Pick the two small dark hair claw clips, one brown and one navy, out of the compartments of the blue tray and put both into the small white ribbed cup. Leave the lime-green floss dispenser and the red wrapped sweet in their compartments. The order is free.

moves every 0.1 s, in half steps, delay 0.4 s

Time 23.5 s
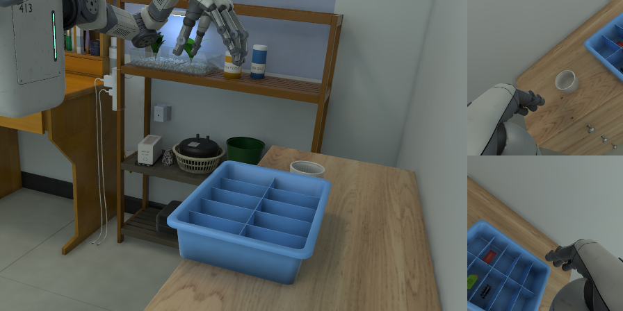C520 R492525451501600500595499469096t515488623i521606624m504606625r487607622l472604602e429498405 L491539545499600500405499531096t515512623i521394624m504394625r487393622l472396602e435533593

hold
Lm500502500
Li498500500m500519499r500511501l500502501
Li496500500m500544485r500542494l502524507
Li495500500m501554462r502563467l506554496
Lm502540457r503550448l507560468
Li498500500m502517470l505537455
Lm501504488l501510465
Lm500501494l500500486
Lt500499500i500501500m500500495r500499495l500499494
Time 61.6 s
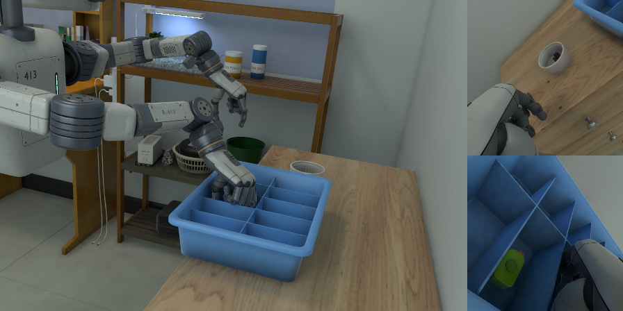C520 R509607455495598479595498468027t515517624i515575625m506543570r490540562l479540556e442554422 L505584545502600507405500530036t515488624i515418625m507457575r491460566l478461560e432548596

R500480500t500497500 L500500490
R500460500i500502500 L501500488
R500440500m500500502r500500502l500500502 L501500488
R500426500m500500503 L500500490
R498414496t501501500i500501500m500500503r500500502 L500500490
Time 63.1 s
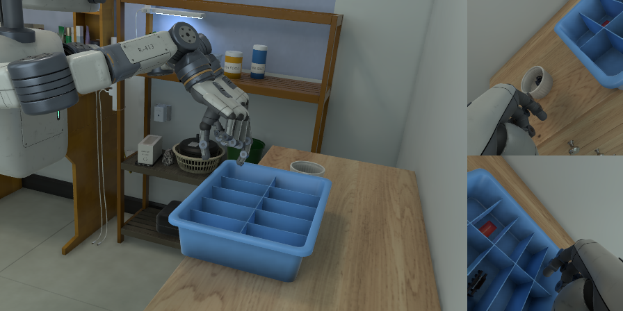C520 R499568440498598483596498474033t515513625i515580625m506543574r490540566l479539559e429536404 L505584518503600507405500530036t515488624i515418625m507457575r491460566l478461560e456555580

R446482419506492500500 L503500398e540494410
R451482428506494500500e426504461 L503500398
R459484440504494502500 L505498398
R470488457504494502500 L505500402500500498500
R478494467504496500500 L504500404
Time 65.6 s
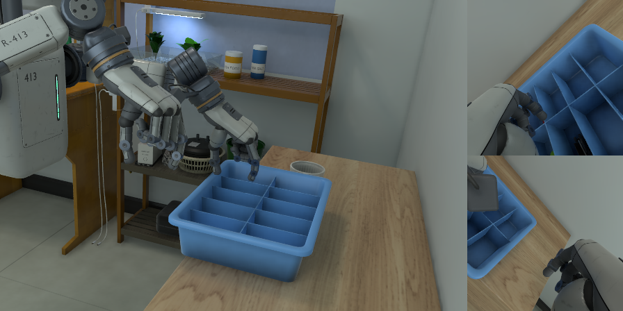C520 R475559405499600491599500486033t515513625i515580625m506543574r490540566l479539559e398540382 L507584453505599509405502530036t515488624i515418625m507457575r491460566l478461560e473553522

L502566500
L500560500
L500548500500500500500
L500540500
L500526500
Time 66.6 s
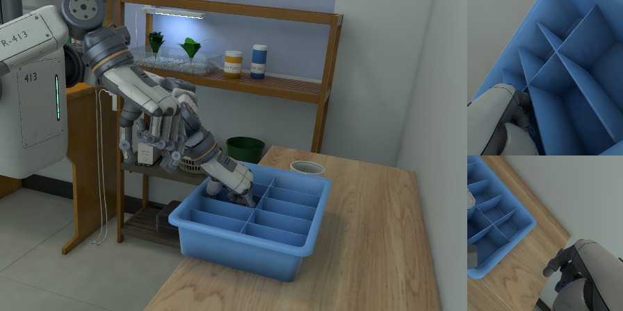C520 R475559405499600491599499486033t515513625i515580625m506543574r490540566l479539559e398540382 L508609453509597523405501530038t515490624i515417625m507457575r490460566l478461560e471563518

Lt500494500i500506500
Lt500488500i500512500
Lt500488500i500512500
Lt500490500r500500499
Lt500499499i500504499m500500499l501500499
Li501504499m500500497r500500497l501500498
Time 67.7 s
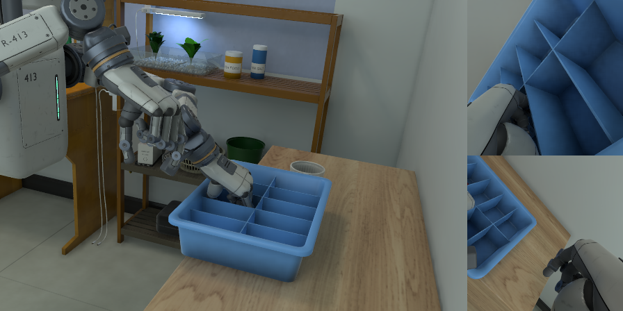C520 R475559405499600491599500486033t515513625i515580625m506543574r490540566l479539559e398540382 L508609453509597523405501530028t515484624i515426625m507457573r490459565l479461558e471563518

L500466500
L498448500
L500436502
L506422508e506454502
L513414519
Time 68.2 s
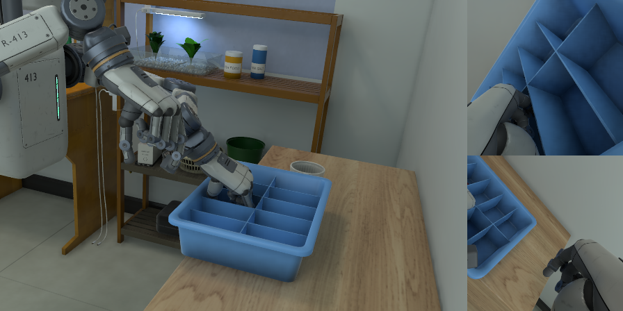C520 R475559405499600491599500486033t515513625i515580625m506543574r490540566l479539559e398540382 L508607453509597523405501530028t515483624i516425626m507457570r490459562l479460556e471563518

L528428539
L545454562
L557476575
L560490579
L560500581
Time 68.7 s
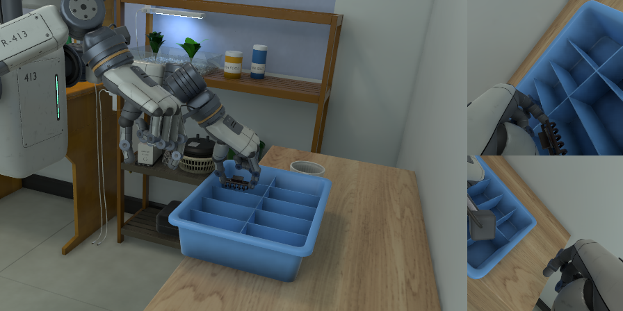C520 R475559405499600491599499486033t515513625i515580625m506543574r490540566l479539559e398540382 L510587456509597523405502530028t515483624i516425626m507457570r490459562l479460556e472553519

L560500583
L560500581e497496554
L560500579
L560500581
L558500581500500498500
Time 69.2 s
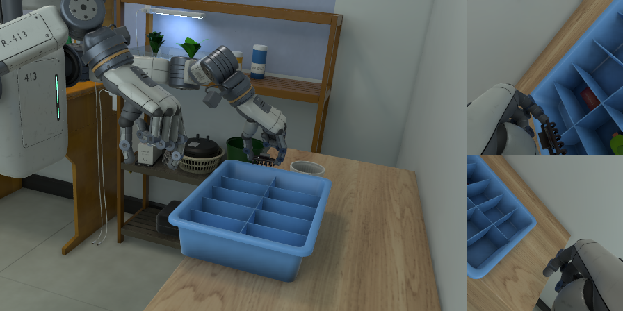C520 R475559405499600491599500486033t515513625i515580625m506543574r490540566l479539559e398540382 L527583479509597523405501530028t515483624i516425626m507457570r490459562l479460556e474551536

L558500581
L560500579
L559506575
L553514573
L543528560
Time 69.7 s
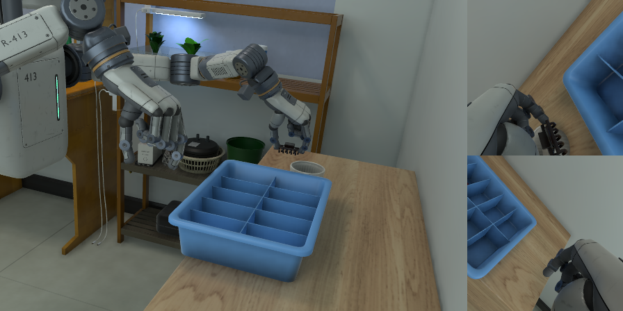C520 R475559405499600491599499486033t515513625i515580625m506543574r490540566l479539559e398540382 L544583500509597524405502530028t515483624i516425626m507457570r490459562l479460556e473551547

L532536542
L517538523
L508532510
L502520504
hold
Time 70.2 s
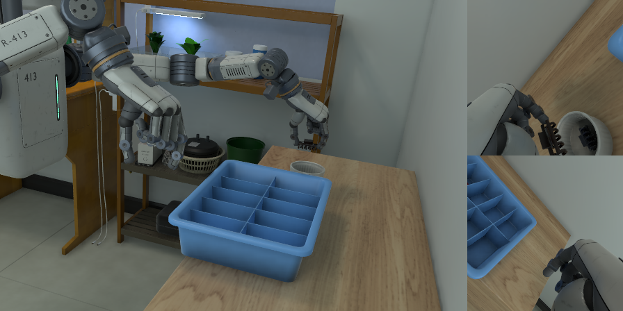C520 R475559406499600491599499486033t515513625i515580625m506543574r490540566l479539559e398540382 L556587517509597524405502530028t515483624i516425626m507457570r490459562l479460556e472552548

hold
L502510500e500498500
L504522502e500502500
L502528502
L502528500
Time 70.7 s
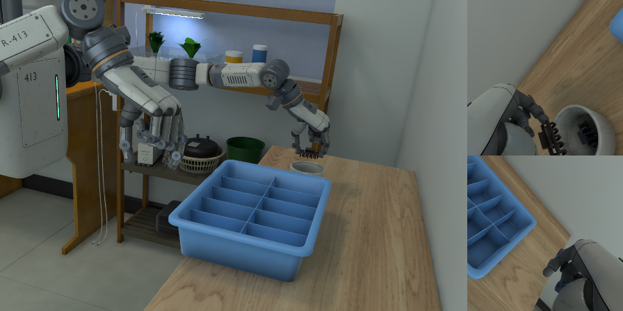C520 R475559405499600491599499486033t515513625i515580625m506543574r490540566l479539559e398540382 L558593519510597524405502530028t515483624i516425626m507457570r490459562l479460556e472555549

L502520500
L500514500
hold
hold
hold
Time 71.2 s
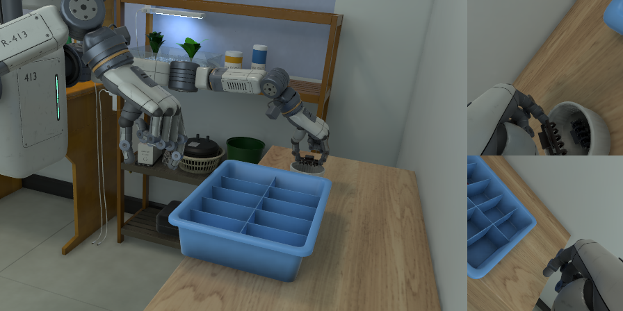C520 R475559405499600491599500486033t515513625i515580625m506543574r490540566l479539559e398540382 L559599519509597524405502530028t515483624i516425626m507457570r490459562l479460556e472557548

Lt500499500i500501500
Lt499500500i500501500
Lt500502500i500498500
Lt500503500i500497500
hold
Lt501500500i500498500m500500501r500500501l500500501
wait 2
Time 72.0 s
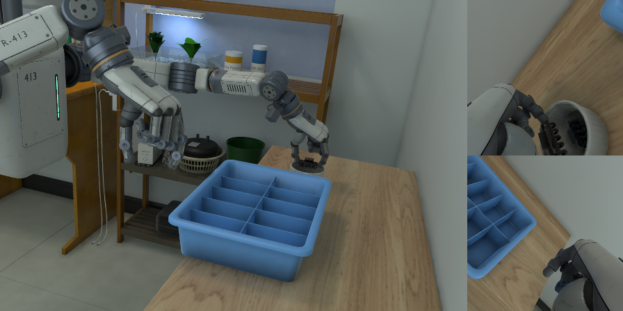C520 R475559405499600491599500486033t515513625i515580625m506543574r490540566l479539559e398540382 L558600519510597524405502530030t515485624i516424626m507457570r490459562l479460556e472557549

L500482500t499500500m500500501
L500462500m500500502r500500502l500500501
L496442500m500500503l501501502
L490430502
L480420507r500501501
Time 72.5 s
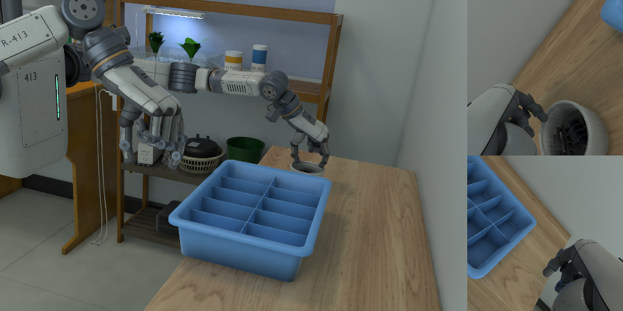C520 R475559405499600491599500486033t515513625i515580625m506543574r490540566l479539559e398540382 L558598519509597524405502530032t516485624i516421626m507457571r490459563l478460557e472556549

L465414510r500501501l500500501
L449420516
L439432519e482476551
L439448519e480482549
L445464517e480486543
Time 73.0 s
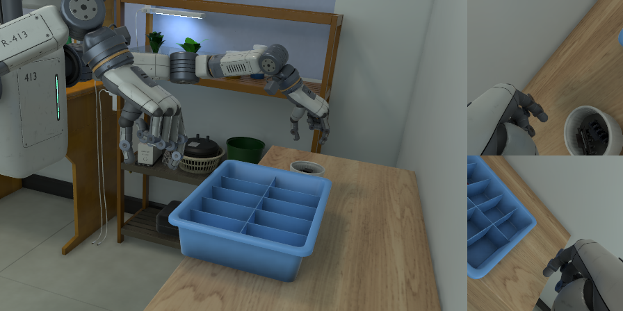C520 R475559405499600491599500486033t515513625i515580625m506543574r490540566l479539559e398540382 L554579520510597524405502530032t515486624i516421626m507457574r490460565l479461559e471549552

L455476514e485494531
L465484510e489498522
L482494505e496498510
L494498502
L500502500
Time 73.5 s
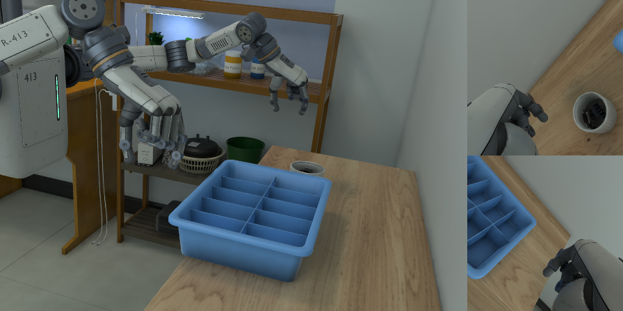C520 R475559406499600491599499486033t515513625i515580625m506543574r490540566l479539559e398540382 L540566525510597524405503530032t515486624i516421626m507457574r490460566l479461559e467545563

hold
hold
hold
hold
hold
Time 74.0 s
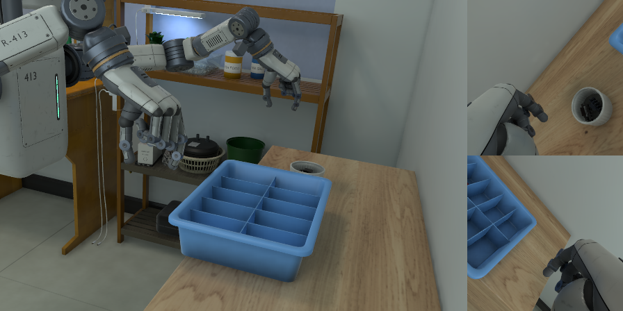C520 R475559405499600491599500486033t515513625i515580625m506543574r490540566l479539559e398540382 L537565526510597524405502530032t515486624i516421626m507457574r490460566l479461559e465545566

hold
hold
hold
hold
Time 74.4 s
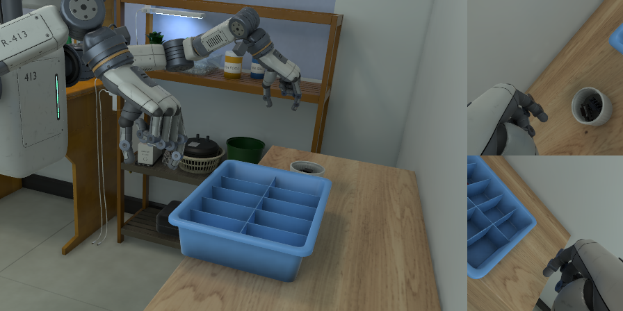C520 R475559405499600491599500486033t515513625i515580625m506543574r490540566l479539559e398540382 L537565526509597524405502530032t515486624i516421626m507457574r490460566l479461559e466545566

hold
hold
hold
hold
hold
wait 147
done
